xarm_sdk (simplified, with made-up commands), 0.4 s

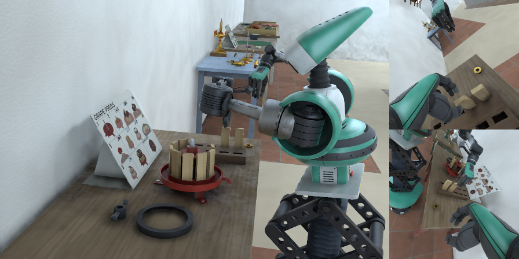R 408 -564 210, 0 -1 -100, 26 97 -1, 28, tips 15 26 125, 23 69 125, 6 68 125, -10 40 66, -21 39 60. L 454 -241 148, 0 0 -100, -30 95 0, 30, tips 15 -24 124, 24 -70 126, 6 -69 125, -10 -40 67, -22 -39 60. Base. Camera -129 1407 697, 38 -87 -32, -91 -42 4
right.set_servo_cartesian([408.3, -563.7, 210.2, -179.6, 0.3, 165.2])
right.set_gripper_position(246)
right.move_thumb(15.2, 25.7, 124.7)
right.move_index(23.4, 68.8, 125.3)
right.move_middle(6.5, 68.1, 125.3)
right.move_ring(-9.7, 40.1, 66.3)
right.move_little(-21.3, 38.9, 59.6)
left.set_servo_cartesian([454.1, -241.1, 148.4, -179.9, -0.1, -162.6])
left.set_gripper_position(268)
left.move_thumb(15.2, -24.3, 124.5)
left.move_index(23.7, -69.8, 125.8)
left.move_middle(6.4, -69.5, 125.4)
left.move_ring(-10.0, -40.1, 66.6)
left.move_little(-21.6, -38.9, 60.0)
base.move(0.0, 0.0, 0.0)

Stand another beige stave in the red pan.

right.set_servo_cartesian([408.5, -563.7, 210.6, -179.6, 0.3, 165.2])
right.set_gripper_position(247)
right.move_thumb(15.4, 26.0, 124.7)
right.move_index(23.1, 69.2, 125.4)
right.move_ring(-9.7, 40.9, 65.9)
right.move_little(-21.0, 38.9, 58.9)
left.set_servo_cartesian([454.3, -240.7, 120.9, -179.8, -0.1, -162.5])
left.set_gripper_position(272)
left.move_thumb(15.3, -24.6, 124.5)
left.move_index(23.6, -70.0, 125.8)
left.move_middle(6.2, -69.5, 125.4)
left.move_ring(-10.0, -40.9, 66.2)
left.move_little(-21.4, -38.9, 60.0)
